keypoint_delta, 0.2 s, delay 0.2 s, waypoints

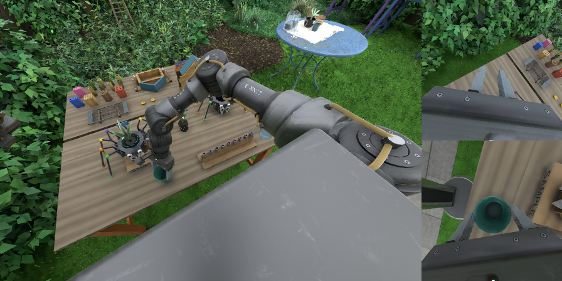R -228 627 229, -19 94 -29, -84 0 55, 79. L -620 350 221, -69 69 20, 28 0 96, 28. Base. Camera 717, 0 84 54, 100 0 0

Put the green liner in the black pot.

R501492500495501504503500501 L500500499501500502500500502 B500500500
